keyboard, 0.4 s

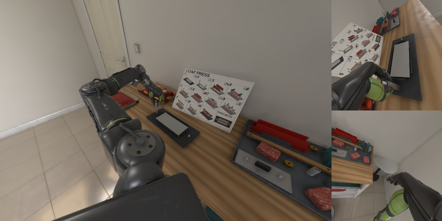R 340 135 -272, 0 100 0, 94 0 33, 96, tips 15 -12 123, 21 106 124, 4 106 125, -13 107 122, -28 104 102. L -61 404 607, -2 100 2, -98 -2 22, 9, tips 16 -32 124, 24 -57 125, 6 -56 125, -10 -42 56, -22 -42 51. Base. Head 71 37. Camera 500, 0 60 80, 100 0 0

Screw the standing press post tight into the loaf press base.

L> r1 e10 x9 ring -1 -1 -1
